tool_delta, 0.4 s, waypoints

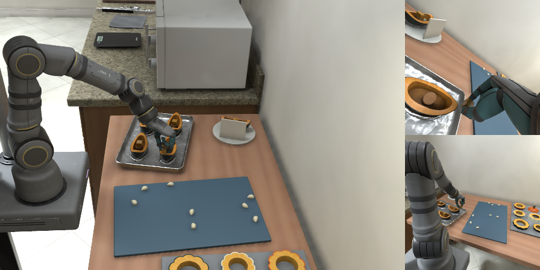R -77 806 1060, 0 100 0, 92 0 -38, 5, tips 13 25 104, 13 51 106, 5 36 57. Base. Camera 1746, 3 58 82, 100 -5 0

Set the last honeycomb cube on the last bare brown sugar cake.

R558481514500501471495t501506498i501493498m500500500 B500500500
